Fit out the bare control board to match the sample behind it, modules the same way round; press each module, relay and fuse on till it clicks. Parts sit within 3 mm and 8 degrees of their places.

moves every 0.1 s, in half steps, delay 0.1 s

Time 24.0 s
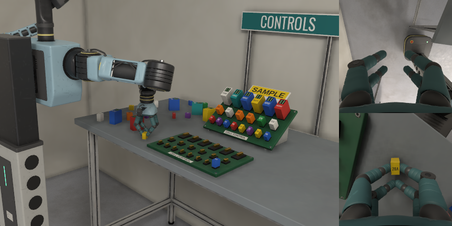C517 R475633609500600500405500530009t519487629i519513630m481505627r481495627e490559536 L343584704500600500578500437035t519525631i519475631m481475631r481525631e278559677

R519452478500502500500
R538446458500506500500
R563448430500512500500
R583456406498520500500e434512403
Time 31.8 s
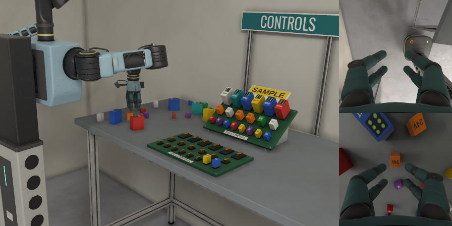C517 R454625671500600500468501595034t518475631i519525631m481525631r481475631e484553602 L343584704500600500578500437035t519525631i519475631m481475631r481525631e278559677

hold
R500500498
hold
hold
hold
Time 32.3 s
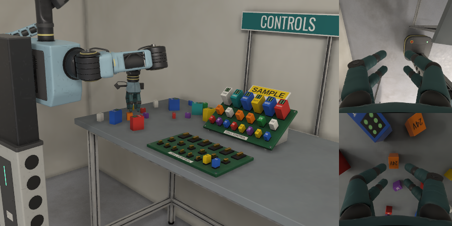C517 R454625671500600500468500595034t518475631i519525631m481525631r481475631e484554602 L343584704500600500578500437035t519525631i519475631m481475631r481525631e278559677

R501500496
R503500494
hold
hold
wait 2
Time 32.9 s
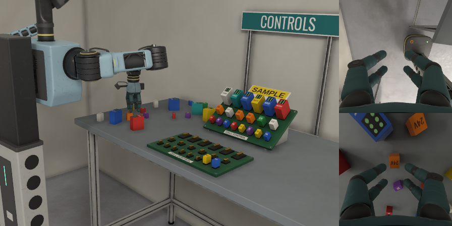C517 R455625671500600500468500595034t518475631i519525631m481525631r481475631e484554602 L343584704500600500578500437035t519525631i519475631m481475631r481525631e278559677

R499516496
R497530496500502502500
R497534496
R499528496t500505500i500495500m500494500r500506500
R500516498t500511500i500489500m500488500r500512500
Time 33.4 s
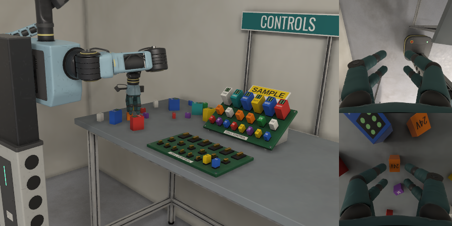C517 R454630671499600500469500595033t518476631i519525631m481525631r481476631e484556602 L343584704500600500578500437035t519525631i519475631m481475631r481525631e278559677

R501510496t500511500i500489500r500512500
Rt500502500i500497500m500498500r500502500
Rt500507497i500488495m500488495r500512495
Rt500518492i500472486m500474486r500526486
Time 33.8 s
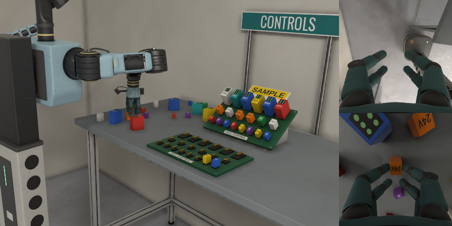C517 R454631671499600500469500595020t518483631i519519631m481516631r481485631e484557602 L343584704500600500578500437035t519525631i519475631m481475631r481525631e278559677

Rt500527485i500460474m500463474r500537474
Ri500462475m500472480r500528480
R500496498t500527485i500460474m500473480r500527480
R500482498t500526486m500473481
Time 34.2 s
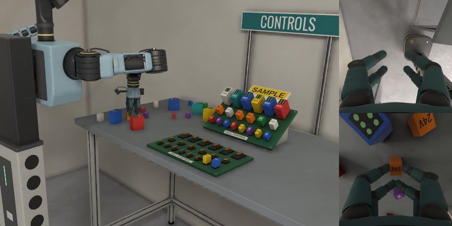C517 R454631671499600500469500595015t518485629i519517630m481505626r481495626e484557602 L343584704500600500578500437035t519525631i519475631m481475631r481525631e278559677

R505464495
R523452479500498500500e515470474
R546446457500496500500
R575452431500492500500
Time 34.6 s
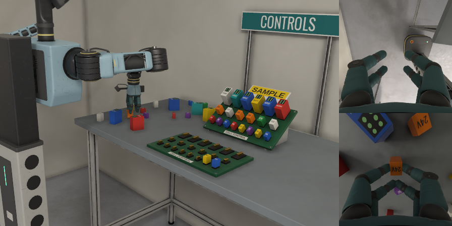C517 R456626669499600500468500595015t518486630i519517630m481505626r481495626e486553598 L343584705500600500578500437035t519525631i519475631m481475631r481525631e278559677

R596460412500488500500
R610470397500486500500
R613476391498484500500e534490377
R613482387498482500500
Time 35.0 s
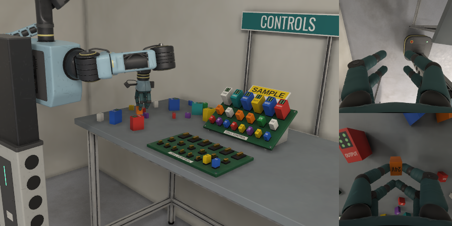C517 R472619654499600501462499592015t518486630i519517630m481505626r481495626e494551578 L343584704500600500578500437035t519525631i519475631m481475631r481525631e278559677

R610484383498482500500
R606486379498482500500
R601488374498482500500
R597488373498482500500e483510379
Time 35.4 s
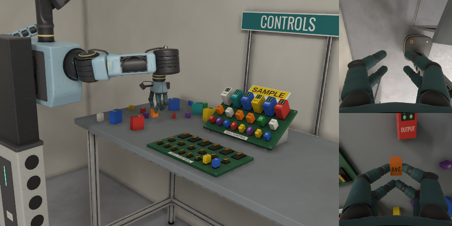C517 R491616634499600501452499588015t518486630i519517630m481505626r481495626e495552555 L343584704500600500578500437035t519525631i519475631m481475631r481525631e278560677

R593490371498482500500
R589492368498482500500
R584494364498482500500
R579496359498482500500
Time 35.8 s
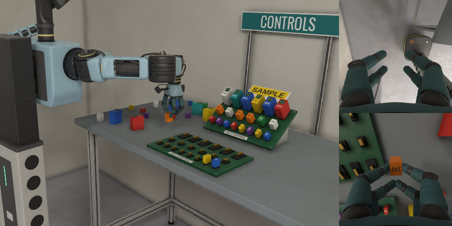C517 R508615609499600501442498581015t518486629i519517630m481505626r481495626e489555535 L343584704500600500578500437035t519525631i519475631m481475631r481525631e278559677

R575498358496482499500
R570504360496484498500
R565510369498486498500
R553522388498490500500
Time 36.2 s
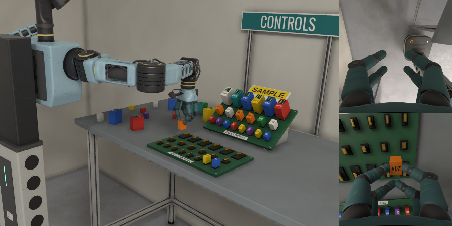C517 R519615589499600501435498576015t518486629i519517630m481505626r481495626e480559521 L343584704500600500578500437035t519525631i519475631m481475631r481525631e278559677

R539532412498494500500
R523538445
R512536471498498498500
R504524488
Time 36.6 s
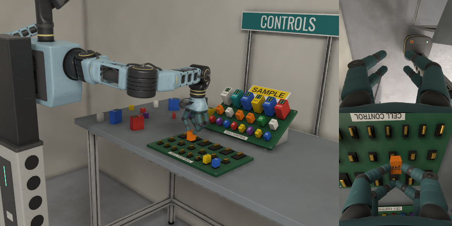C517 R525620575498600501432498573015t518486629i519517630m481505626r481495626e477560516 L343584704500600500578500437035t519525631i519475631m481475631r481525631e279559677

R501512496
hold
hold
hold
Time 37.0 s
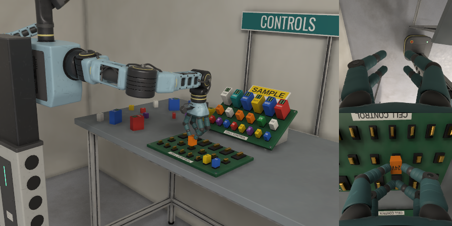C517 R526623574499600500432499573015t518486629i519517630m481505626r481495626e477560516 L343584704500600500578500437035t519525631i519475631m481475631r481525631e279559677

hold
hold
R496498499
hold
R496498499
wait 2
R496494499502500500500t500525487i500460473
R494492497504500501500
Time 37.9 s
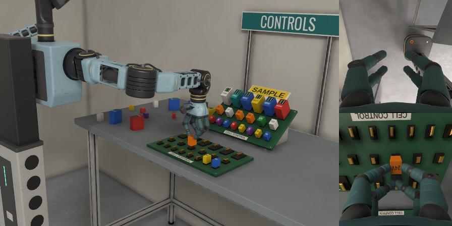C517 R525623574499600500432499573015t518486630i519517630m481505626r481495626e476560516 L343584704500600500578500437035t519525631i519475631m481475631r481525631e279559677

R494494497
R496502498
R498512498
R498520500
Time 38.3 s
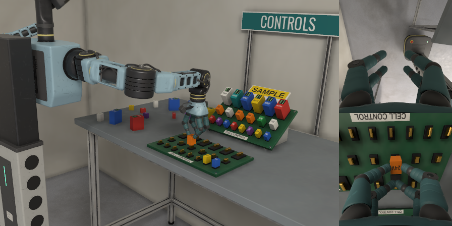C517 R525622574499600502432498573015t518486630i519517630m481505626r481495626e476560516 L343584704500600500578500437035t519525631i519475631m481475631r481525631e279559677

R498524498e500506502
R498528498e502506502
R498526498e500504500
Re498506500
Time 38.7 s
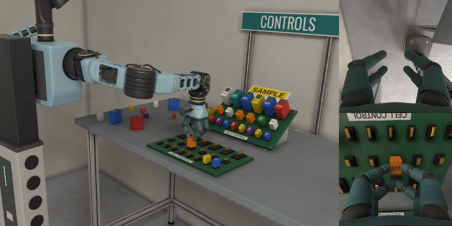C517 R525625574499600501432498573015t518486629i519517630m481505626r481495626e476561516 L343584704500600500578500437035t519525631i519475631m481475631r481525631e279559677

hold
Rt500526486i500460474
hold
hold
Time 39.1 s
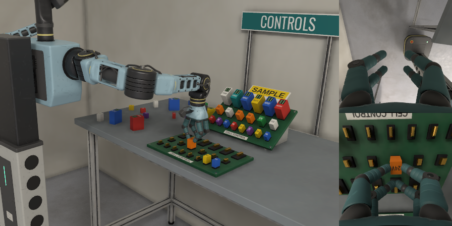C517 R525626574499600501431498573015t518486629i519517630m481505626r481495626e476561516 L343584704500600500578500437035t519525631i519475631m481475631r481525631e278559677

R498506498t500520491i500468483m500479487r500521487
R498502500t500507497i500488496m500492496r500508496
R498500500t500499500i500501500m500501500r500499500
R498496500
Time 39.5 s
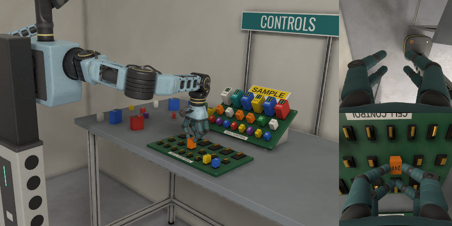C517 R525626574499600501432498573018t518484629i519518631m481507627r481494627e476561516 L343584704500600500578500437035t519525631i519475631m481475631r481525631e278559677

R498482498t500498500i500503500m500502500r500498500
R496464501t500496500i500504500m500504500r500496500
R482448512t500486501i500513500m500517503r500482503
R464442528t500488501i500510500m500519503r500480503
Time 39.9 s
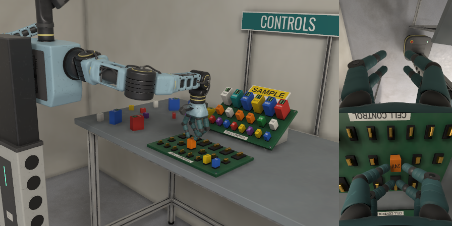C517 R524620575499600502432498573034t518475630i519526631m481515628r481485629e476561515 L343584704500600500578500437035t519525631i519475631m481475631r481525631e278559677

R437450552500496500500m500517503r500483503
R411462577500494500500m500511502r500489502
R391476593500490500500
R382484602500490500500
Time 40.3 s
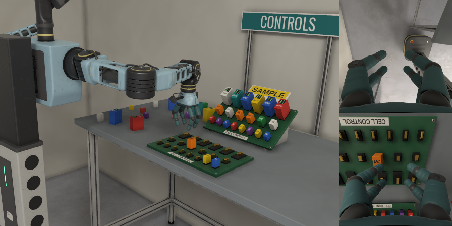C517 R512614586500600501430499571044t518470630i519530631m481528631r481471631e477560517 L343584704500600500578500437035t519525631i519475631m481475631r481525631e279559677

R378490605500488502500m500502500
R376494605500488502500t501499501r500499500
R378494605500486502500
R376496603500486502500
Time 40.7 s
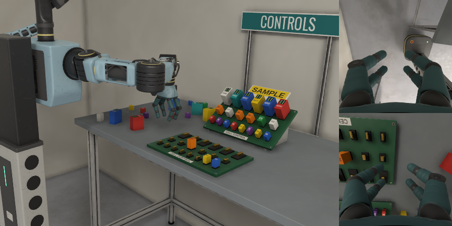C517 R489612607500600500424500565045t519469631i519530631m481530631r481470631e486556528 L343584704500600500578500437035t519525631i519475631m481475631r481525631e279559677

R376496605502486502500e549466619
R376496605502488502500e541460636
R378496605502488502500
R378496603500488502500
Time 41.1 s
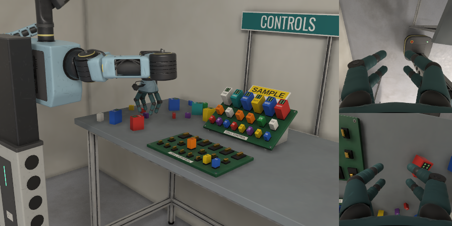C517 R468612626500600500419500559045t519469631i519530631m481530631r481470631e494550551 L343584704500600500578500437035t519525631i519475631m481475631r481525631e279559677

R376498605502488502500
R376500603502488502500
R378502601502488502500
R385506596502490502500e455492649
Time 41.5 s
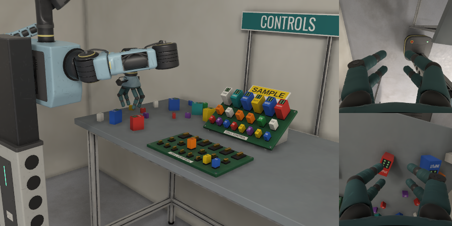C517 R448612644500600499415501553045t519469631i519530631m481530631r481470631e493547580 L343584704500600500578500437035t519525631i519475631m481475631r481525631e279560677

R401516582502492500500e452498625
R421528564e455506597
R448534542
R471534522504498502500
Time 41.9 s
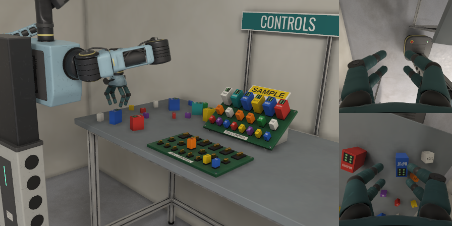C517 R435616655501600498414501551045t519469631i519530631m481530631r481470631e485547598 L343584705500600500578500437035t519525631i519475631m481475631r481525631e278559677

R489524507
hold
hold
hold
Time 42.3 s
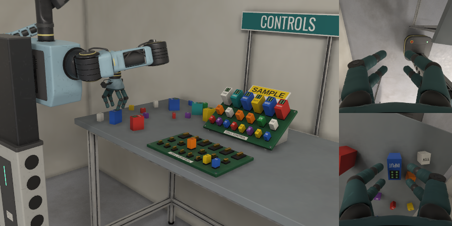C517 R434618656500600500414500551045t519469631i519530631m481530631r481470631e485549600 L343584704500600500578500437035t519525631i519475631m481475631r481525631e278559677

hold
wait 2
R502500496
hold
hold
